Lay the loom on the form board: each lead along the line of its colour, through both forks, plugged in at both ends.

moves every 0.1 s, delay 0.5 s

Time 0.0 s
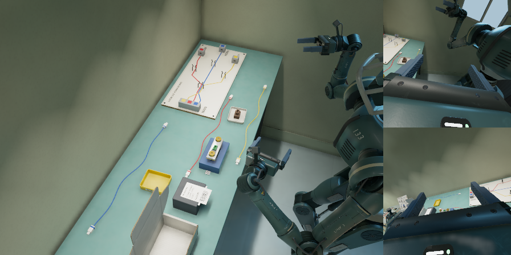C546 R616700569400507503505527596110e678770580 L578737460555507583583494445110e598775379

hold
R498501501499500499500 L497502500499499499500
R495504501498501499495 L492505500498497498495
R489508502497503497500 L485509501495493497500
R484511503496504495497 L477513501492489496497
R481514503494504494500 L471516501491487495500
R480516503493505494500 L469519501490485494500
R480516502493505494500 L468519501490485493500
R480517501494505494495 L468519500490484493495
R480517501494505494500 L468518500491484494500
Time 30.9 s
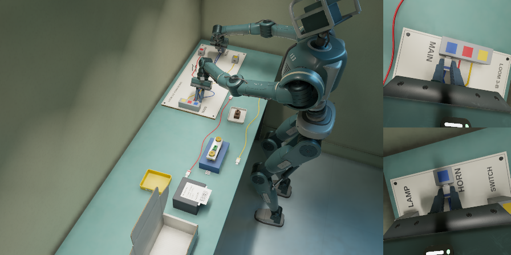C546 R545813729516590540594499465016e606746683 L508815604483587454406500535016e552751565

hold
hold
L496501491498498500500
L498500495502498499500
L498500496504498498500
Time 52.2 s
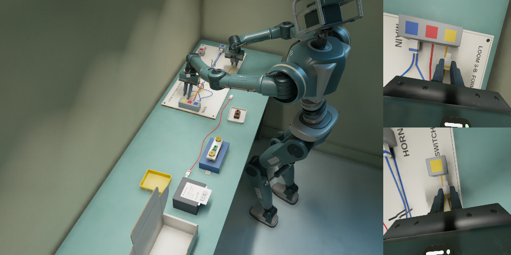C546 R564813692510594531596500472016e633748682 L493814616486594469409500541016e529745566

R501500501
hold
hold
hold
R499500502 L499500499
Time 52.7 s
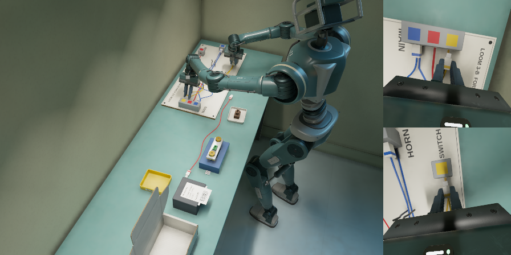C546 R564813694509595531596500473016e633748682 L493814614487595470410501543016e528745563

R499499504499500500500 L498499497
R500499504 L498499497
R501499503 L498499497
R501500503 L499500497
R501500503 L499500497
R502499502 L500499497
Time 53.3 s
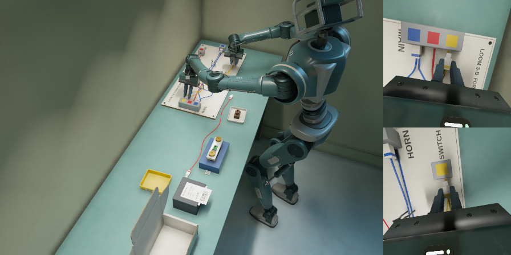C546 R564813694509595531596500473016e633748682 L493814614487595470410501543016e528745562

R503498502
R503497502 L501498497
R503498502501501499500 L501498497499499501500
R503498504504502498500 L500499496497498502500
R503499506507503498500 L498500494494497502500
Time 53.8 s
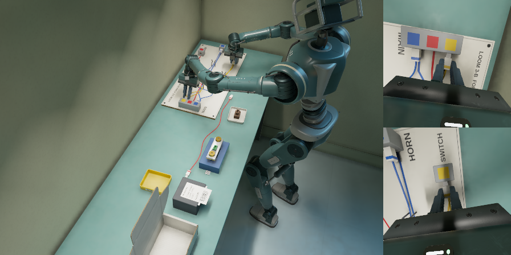C546 R564813696509595530596500473016e634748683 L492814612487595471410501543016e527745561

R503500508510505497500 L496501493490495503500
R502501510511506496500 L495502492489494504500
R503501509508505496500 L495502492492495504500
hold
R503500507503501499500 L497500493497499501500
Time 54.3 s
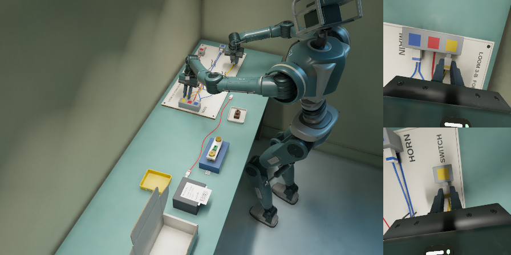C546 R564813696509595531596500472016e634747683 L493814612486594470409500542016e526744560

hold
R503500507 L497500493
R504500511503501499500 L495501489496499502500
R506501515505501498500 L493501485494498502500
R508501520507502498500 L491501480493497502500
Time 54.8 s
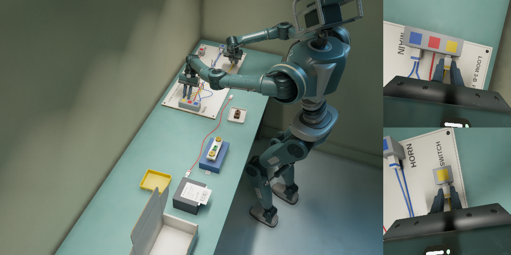C546 R564813697515590540594499466016e630748680 L492814611485590460407501536016e530745567

R509501523507502498500 L490502477492497503500
R509501523507502498500 L490502476492497503500
R509501521507502498500 L490502477492497503500
hold
hold
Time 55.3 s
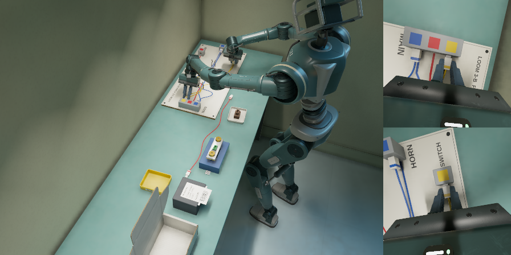C546 R564813698516590541594499466016e630748680 L492814611484590459407501537016e530745568

R505501514503501499500 L494501487496498501500
R503500506500500500500 L497500494499499500500
R501500501499500501500 L499500500500500500500
R499500497499500501500 L501500503500499499500
R498500496499500501500 L501500504
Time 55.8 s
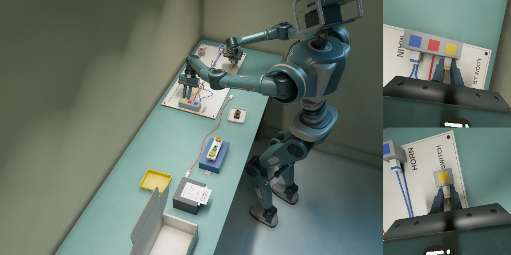C546 R565813699517589543594499465016e629748680 L491815610483589457407500536016e530745568

L501500504501500500500
hold
hold
R499500498 L501500502
R500500499499500500512 L500500501501500500512
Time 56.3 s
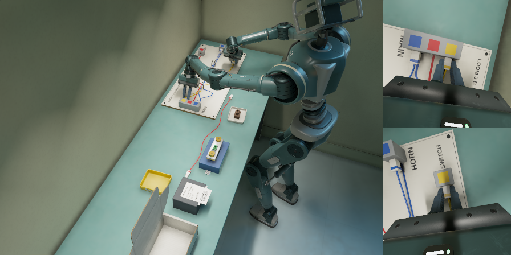C546 R565813699516589542594499465016e630748680 L491815610485589457407501536016e530745568

R500500500
L500500500
hold
R500499500 L500499500
R500494500 L500494501
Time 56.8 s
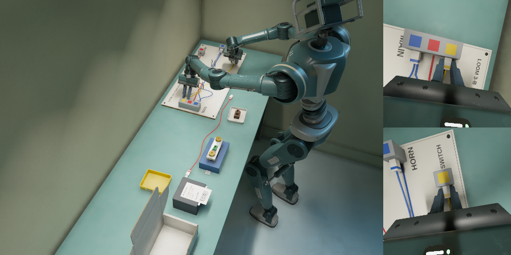C546 R565813699516589542594500465017e630748680 L491815610484589457407501536016e530745568

R500487500 L500487500
R499478498 L499478497
R498471496500501500500 L497472492
R497469489500502500500 L494469482501501501500e484481473
R495471483500503500505 L490471472501502502505e482480463
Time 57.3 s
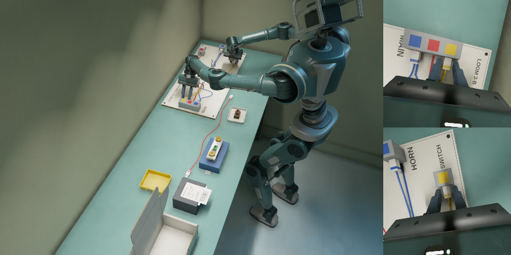C546 R565813699516589542594499465028e630748680 L491814610484589458407501536028e530745567

R493476477499504500500 L487476463502502502500
R492482474499506500505 L485482457502502502506
R492488472499506499500 L484488453502503503500
R492493471499506499505 L484492452502503503505
R491496470499506500500e482492488 L484495451502503503500
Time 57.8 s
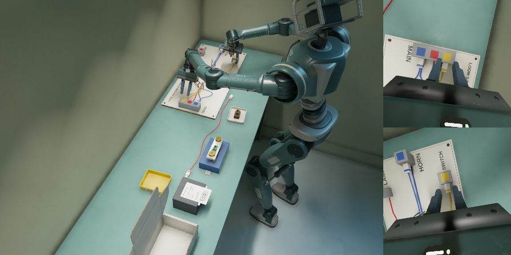C546 R564800695517590541593499464030e630743682 L490801605483589459407499537028e525739560

R491497470499506500505e484486489 L483495451502503503505
R491496471499506500500e483483488 L483496450503503503500
R491497470499506500505e483489486 L483496450503503503505
R491497470499506500500e484492485 L483496451502502503500
R492497470499506499500e483492483 L483496451502502503500
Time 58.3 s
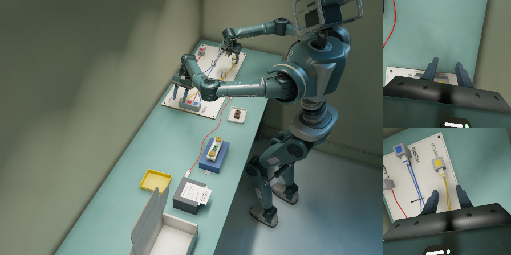C546 R560793681521590538589498455043e623740678 L482793581476590463409493541043e519733534

R492496472499506499500e485493483 L484496453502503503500
R492497474499505500500e486494484 L486496457502503503500
R494498480499503500500e490493488 L490497468501502502500
R496499487499502500503e494494492 L493498479501501501503
R498500494 L496498490
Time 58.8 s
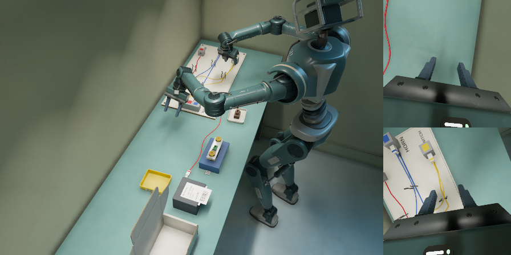C546 R556791665526590534583497445053e614734671 L473791554469590469412485545053e523730508

L499500496
hold
hold
hold
hold
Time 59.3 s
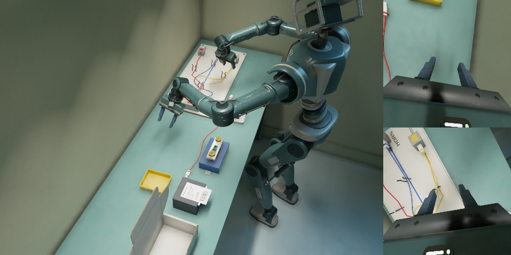C546 R553790654529591531579496439056e608730663 L468790537465590473414480548056e530728492

B496499505
B488498519
B477496537
B467494552
B462492558
B463492557
B470494548
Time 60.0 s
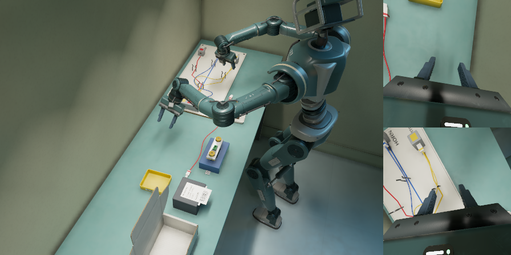C546 R553790654529591531580496440056e608730663 L468790536465590473414481548056e531728491

B480496532
B492498513
hold
hold
hold
